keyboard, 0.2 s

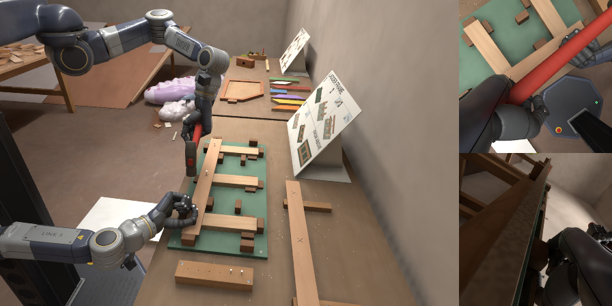R -66 528 511, 97 16 18, -18 -6 98, 0, tips 17 40 106, 19 51 109, 6 44 68, -10 41 60, -22 40 55. L -131 393 674, -79 60 -13, -61 -76 23, 0, tips 35 -65 102, 21 -42 64, 6 -40 64, -10 -37 60, -22 -34 57. Base. Camera 573, 2 55 84, 100 -3 0

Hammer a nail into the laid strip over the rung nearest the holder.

R> r2 L> index -1 0 1
